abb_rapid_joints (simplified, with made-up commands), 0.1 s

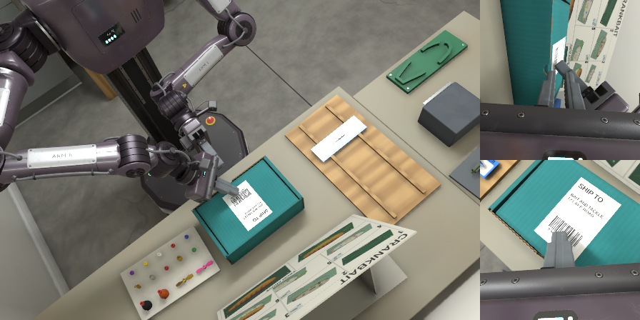R joints 93 45 -112 107 -32 -18 -75, 563 -72 97, 50 40 -77, 62 -79 0, 0. L joints 29 13 -93 101 84 -40 -84, 485 -48 108, 97 -10 -21, 21 -2 98, 12. Torso joints 760. Base. Camera 985 -203 1067, -43 18 -88, 67 72 -17
T_ROB_R: MoveAbsJ [92.7,45.1,-112.0,107.3,-31.8,-17.7,-74.6], v10, fine, tool0;
T_ROB_R: g_MoveTo 0.0;
T_ROB_L: MoveAbsJ [29.4,12.7,-93.4,100.8,83.7,-40.3,-83.6], v10, fine, tool0;
T_ROB_L: g_MoveTo 12.0;
Set_torso [760.4];
Set_base [0.0,0.0,0.0];

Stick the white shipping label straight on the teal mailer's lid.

T_ROB_R: MoveAbsJ [92.0,44.8,-112.4,106.8,-30.8,-18.0,-75.2], v50, fine, tool0;
T_ROB_R: g_MoveTo 0.2;
T_ROB_L: MoveAbsJ [29.4,12.7,-93.4,100.7,83.6,-40.3,-83.5], v20, fine, tool0;
Set_base [0.1,0.0,0.0];
